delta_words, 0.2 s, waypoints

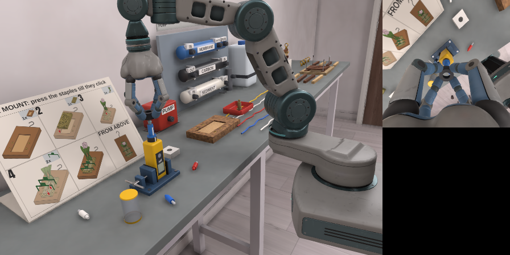R -133 234 726, 0 100 0, 85 0 -53, 28, tips 0 -23 156, 24 0 157, 0 24 157, -23 0 157. Base. Camera 1307, -3 37 93, 100 7 0

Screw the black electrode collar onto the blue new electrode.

R down 4 close 15t500510496i483500492m500483492r517500492 B500500500
